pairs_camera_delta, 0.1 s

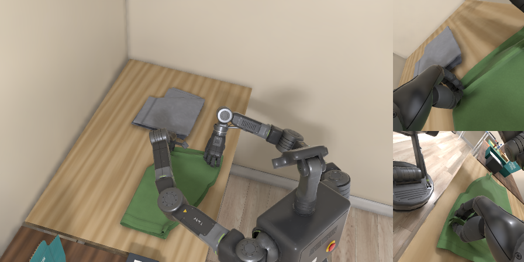R 88 138 1809, -8 68 73, -27 69 -67, 1, tips 18 43 121, 24 58 124, 5 60 124, -13 59 122, -27 60 109. L -120 88 1829, -8 67 74, -27 70 -66, 0, tips 16 -48 121, 22 -58 126, 4 -54 124, -13 -50 122, -28 -52 109. Base. Camera 1424, 9 -68 -73

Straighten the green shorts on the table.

R: position x=+0 y=+5 z=+2 rotation rx=+0.1 ry=+0.3 rz=-0.3 grip=-1 thumb thumb_x=+3 thumb_y=+32 thumb_z=-20 index index_x=-4 index_y=-19 index_z=-8 middle middle_x=+0 middle_y=-10 middle_z=-4 ring ring_x=+0 ring_y=-1 ring_z=+0 little little_x=+0 little_y=-2 little_z=+0 | L: position x=-1 y=+5 z=+3 rotation rx=-0.6 ry=-0.1 rz=+0.1 grip=+1 thumb thumb_x=+5 thumb_y=-31 thumb_z=-20 index index_x=-3 index_y=+26 index_z=-12 middle middle_x=+1 middle_y=+10 middle_z=-5 ring ring_x=+0 ring_y=+0 ring_z=+0 little little_x=+0 little_y=-1 little_z=+0 | base forward=+0 left=+0 turn_left=+0.0
